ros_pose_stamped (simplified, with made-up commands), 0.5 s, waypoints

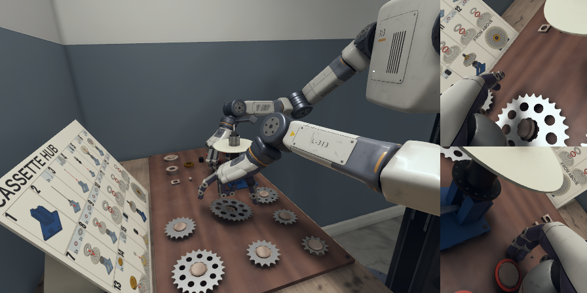R 599 -85 849, 1 1 -100, 57 82 1, 54, tips 15 12 124, 24 81 125, 7 82 125, -10 40 66, -21 39 59. L 536 180 878, 5 -7 -100, -100 7 -6, 96, tips 16 13 123, 25 -134 107, 4 -130 119, -10 -40 66, -22 -39 59. Base. Camera 488 693 1210, 13 -93 -34, -99 -13 -5
right_pose: {position: {x: 0.5993, y: -0.0849, z: 0.8493}, orientation: {x: 0.298, y: 0.954, z: 0.005, w: 0.002}}
right_gripper: {position: 0.0541}
right_thumb: {thumb_x: 0.0151, thumb_y: 0.0125, thumb_z: 0.1244}
right_index: {index_x: 0.0242, index_y: 0.0815, index_z: 0.1255}
right_middle: {middle_x: 0.0066, middle_y: 0.0816, middle_z: 0.1253}
right_ring: {ring_x: -0.0097, ring_y: 0.0403, ring_z: 0.0657}
right_little: {little_x: -0.0213, little_y: 0.0389, little_z: 0.0594}
left_pose: {position: {x: 0.5360, y: 0.1800, z: 0.8785}, orientation: {x: 0.681, y: -0.731, z: 0.043, w: 0.004}}
left_gripper: {position: 0.0960}
left_thumb: {thumb_x: 0.0155, thumb_y: 0.0127, thumb_z: 0.1226}
left_index: {index_x: 0.0247, index_y: -0.1343, index_z: 0.1071}
left_middle: {middle_x: 0.0040, middle_y: -0.1298, middle_z: 0.1189}
left_ring: {ring_x: -0.0098, ring_y: -0.0403, ring_z: 0.0657}
left_little: {little_x: -0.0216, little_y: -0.0394, little_z: 0.0594}
base: {forward: 0.0000, left: 0.0000, turn_left: 0.000}

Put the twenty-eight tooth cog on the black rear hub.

right_pose: {position: {x: 0.5991, y: -0.0848, z: 0.8494}, orientation: {x: 0.298, y: 0.954, z: 0.005, w: 0.002}}
right_thumb: {thumb_x: 0.0150, thumb_y: 0.0120, thumb_z: 0.1237}
right_index: {index_x: 0.0242, index_y: 0.0816, index_z: 0.1256}
right_middle: {middle_x: 0.0066, middle_y: 0.0815, middle_z: 0.1250}
right_ring: {ring_x: -0.0098, ring_y: 0.0403, ring_z: 0.0655}
right_little: {little_x: -0.0210, little_y: 0.0390, little_z: 0.0590}
left_pose: {position: {x: 0.5334, y: 0.1817, z: 0.8793}, orientation: {x: 0.529, y: -0.848, z: 0.009, w: -0.033}}
left_thumb: {thumb_x: 0.0154, thumb_y: 0.0128, thumb_z: 0.1225}
left_index: {index_x: 0.0249, index_y: -0.1363, index_z: 0.1051}
left_middle: {middle_x: 0.0041, middle_y: -0.1302, middle_z: 0.1187}
left_ring: {ring_x: -0.0099, ring_y: -0.0403, ring_z: 0.0653}
left_little: {little_x: -0.0214, little_y: -0.0394, little_z: 0.0589}
base: {forward: 0.0000, left: -0.0001, turn_left: 0.000}
